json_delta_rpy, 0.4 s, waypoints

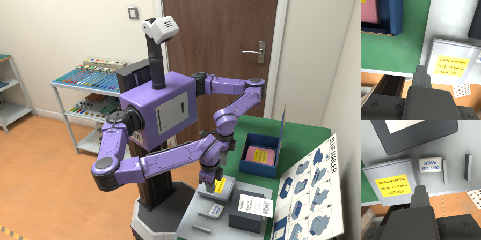R 472 -149 872, -2 5 -100, 34 -94 -5, 0. L 417 2 872, 1 -5 -100, 34 -94 5, 0. Base. Camera 912 -677 1641, -62 57 -55, 71 70 -7

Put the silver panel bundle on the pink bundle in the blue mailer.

{"right": {"position": {"x": 2.1, "y": -2.3, "z": -50.1}, "rotation": {"roll": 0.1, "pitch": 0.0, "yaw": 0.8}}, "left": {"position": {"x": 0.5, "y": -4.5, "z": -49.1}, "rotation": {"roll": 0.1, "pitch": 0.0, "yaw": 1.1}}, "base": {"forward": 0.1, "left": 0.0, "turn_left": 0.0}}
